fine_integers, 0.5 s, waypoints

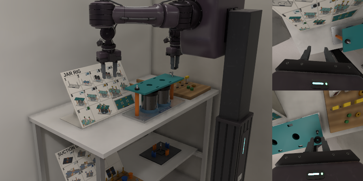R 366 -216 200, 0 0 -100, -17 -98 0, 25. L 424 268 243, 0 -1 -100, -34 -94 0, 46. Base. Camera -578 1242 653, 61 -72 -33, -76 -65 0
36589,-21628,19981,31290,-2744,-11,2472,42389,26790,24346,30891,-5433,73,4611,0,0,0

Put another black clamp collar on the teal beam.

37998,-21739,18581,31276,-2766,17,1164,42387,26825,24339,30853,-5519,126,4611,-92,-1,1
